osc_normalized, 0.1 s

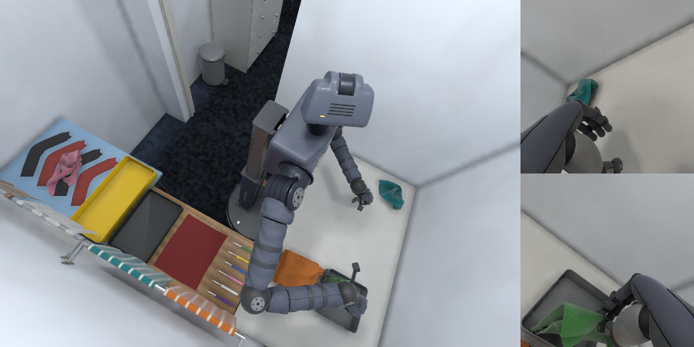R 523 -343 1059, 0 0 -100, 100 6 0, 1, tips 13 36 124, 22 52 126, 4 52 128, -13 47 122, -28 49 110. L 469 154 892, 0 0 -100, -90 -43 0, 40, tips 15 -19 124, 21 -75 125, 4 -74 125, -12 -75 122, -28 -77 109. Base. Camera 48 -497 2085, -10 38 -92, 85 51 12

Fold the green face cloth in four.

[-0.025, -0.001, -0.029, 0.000, 0.000, 0.000, 1.00, 0.000, 0.000, 0.000, 0.000, 0.000, 0.000, 0.000, 0.000, 0.000, 0.000, 0.000, 0.000, 0.000, 0.000, 0.000, 0.000, 0.000, 0.000, 0.000, 0.000, 0.000, 0.16, 0.000, 0.000, 0.000, 0.000, 0.000, 0.000, 0.000, 0.000, 0.000, 0.000, 0.000, 0.000, 0.000, 0.000, 0.000, 0.000, 0.000, 0.000]
